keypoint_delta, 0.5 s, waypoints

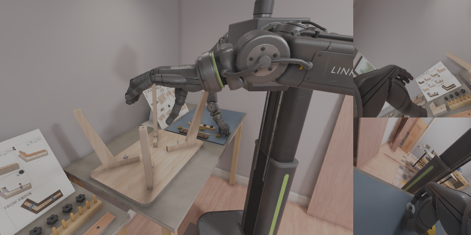R 304 597 1088, 1 100 -2, 64 -2 -77, 10, tips 14 23 91, 15 53 92, 6 37 54, -8 34 49, -18 34 45. L -48 126 342, -51 85 12, 83 52 -20, 67, tips 12 1 105, 17 -79 106, 3 -79 105, -11 -79 102, -23 -80 90. Base. Camera 605, 0 39 92, 100 1 0

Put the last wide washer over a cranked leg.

R458444496509499496496500510t500504498i501495498m500500500r500500500l500500500 L500500500504502499496497501t500500500i500500500r500500500l500500500 B500500500
